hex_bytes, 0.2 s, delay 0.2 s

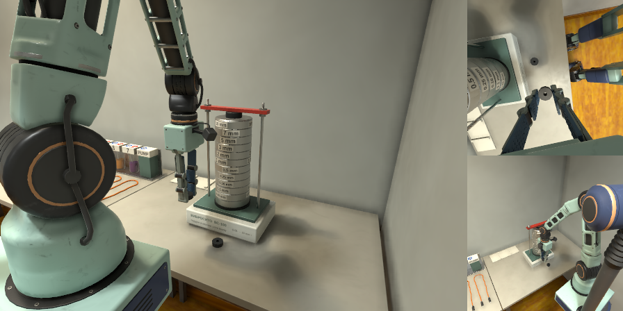R -118 299 616, 0 100 0, -35 0 -94, 30. Base. Camera 465, 0 31 95, 100 -2 0

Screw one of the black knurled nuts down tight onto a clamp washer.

82C6F05F27F08054DEDA4800800800
